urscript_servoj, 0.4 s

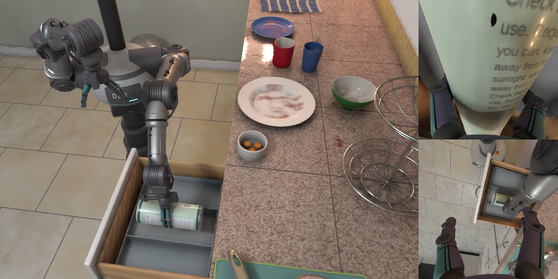R joints 150 -8 41 44 -15 -108 -55, 326 -23 449, 0 0 -100, 0 100 0, 83, tips 0 -50 96, 8 49 97, -8 49 97. L joints 108 -18 0 62 -6 -37 3, 446 89 75, 18 10 -98, -93 33 -13, 63, tips 0 37 96, 8 -37 97, -8 -38 97. Torso joints 284. Camera 990 117 970, -68 12 -73, 19 98 -2
servoj([2.6129, -0.1355, 0.7236, 0.7632, -0.2621, -1.8781, -0.9550]) # right
rq_move(0) # right
set_thumb([0.000, -0.050, 0.096]) # right
set_index([0.008, 0.049, 0.097]) # right
set_middle([-0.008, 0.049, 0.097]) # right
servoj([1.8806, -0.3101, 0.0077, 1.0858, -0.1104, -0.6428, 0.0594]) # left
rq_move(62) # left
set_thumb([0.000, 0.037, 0.096]) # left
set_index([0.008, -0.037, 0.097]) # left
set_middle([-0.008, -0.038, 0.097]) # left
set_torso([0.284])

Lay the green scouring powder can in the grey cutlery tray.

servoj([2.6175, -0.1310, 0.7240, 0.7812, -0.2616, -1.8672, -0.9524]) # right
servoj([1.7375, -0.3003, -0.0012, 0.9823, -0.1769, -0.6122, 0.1081]) # left
rq_move(108) # left
set_thumb([0.000, 0.001, 0.087]) # left
set_index([0.008, -0.006, 0.092]) # left
set_middle([-0.008, -0.006, 0.092]) # left
set_torso([0.286])
